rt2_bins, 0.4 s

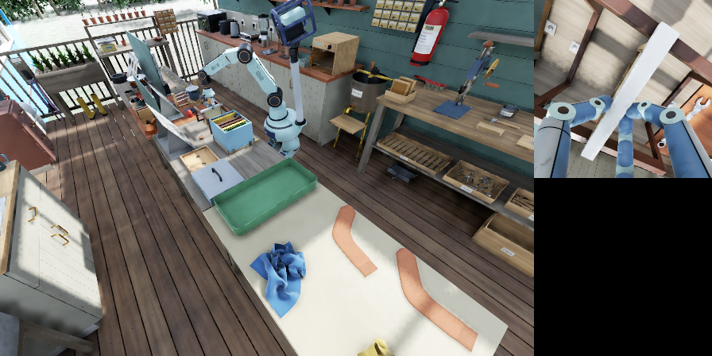R 365 -314 159, 2 2 -100, 0 -100 -2, 13, tips 0 -23 146, 7 8 143, -6 8 143. Base. Camera 1001 1305 984, -41 -58 -70, -79 61 -5

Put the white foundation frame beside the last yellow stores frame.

0 128 126 192 137 128 128 255 128 128 128 128 128 128 128 128 128 128 128 128
